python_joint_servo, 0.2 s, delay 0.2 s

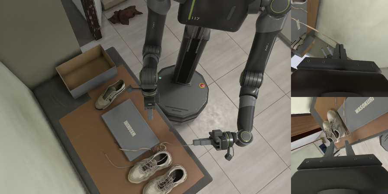R joints 17 2 113 9 -99 86, 548 -187 314, 50 16 -85, -84 -17 -52, 35. L joints 32 6 59 95 -69 33, 643 35 340, 28 -96 -4, 52 11 85, 2. Torso joints 923. Camera 902 -157 1381, -38 -6 -92, -19 98 2
right.servo_j([0.298, 0.032, 1.975, 0.161, -1.721, 1.501])
right.gripper.move(0.035)
left.servo_j([0.566, 0.104, 1.024, 1.652, -1.211, 0.577])
left.gripper.move(0.002)
torso.move(0.923)

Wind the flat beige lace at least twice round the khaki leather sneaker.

right.servo_j([0.150, 0.163, 2.020, 0.256, -1.786, 1.706])
left.servo_j([0.600, 0.274, 0.975, 1.617, -1.266, 0.633])
left.gripper.move(0.000)
